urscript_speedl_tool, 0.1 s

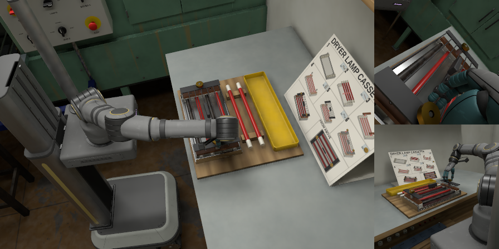R -23 909 653, 0 100 0, -22 0 98, 35, tips 13 15 105, 20 63 105, 5 63 105. Base. Camera 1009, -11 78 62, 99 13 0

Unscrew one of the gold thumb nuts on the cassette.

speedl(in_tool([-0.003, 0.004, -0.003, 0.00, 0.02, 1.57]), a=5)
rq_move(144)
set_thumb([0.000, 0.000, 0.000])
set_index([0.000, 0.000, 0.000])
set_middle([0.000, 0.000, 0.000])
set_base([0.000, 0.000, 0.00])
